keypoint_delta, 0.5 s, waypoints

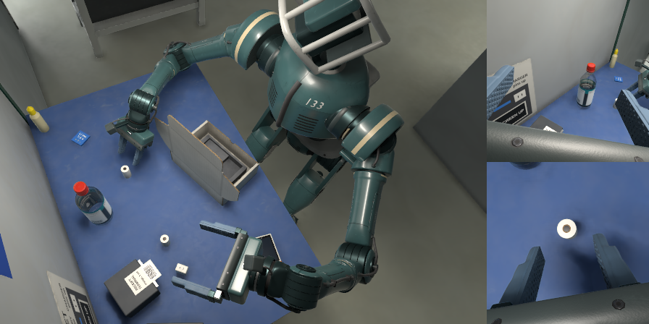R -269 1039 543, -29 89 -36, -79 -1 62, 53. L -32 691 160, -92 24 32, 36 16 92, 110. Base. Camera 1136, 8 89 46, 100 -9 0

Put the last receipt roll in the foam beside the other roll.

R483559480501497496501499496 L500500500 B500500500
